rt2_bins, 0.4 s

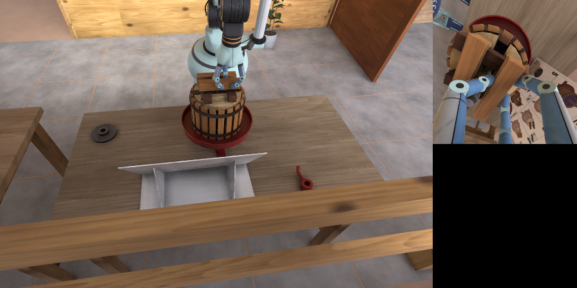R 388 -29 301, -3 -4 -100, 100 4 -3, 35, tips 0 -29 147, 20 13 145, -20 12 145. Base. Camera 1093 -151 809, -64 8 -76, 11 99 2

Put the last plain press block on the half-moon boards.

0 129 128 123 130 129 128 221 128 128 128 128 128 128 128 128 128 128 128 128
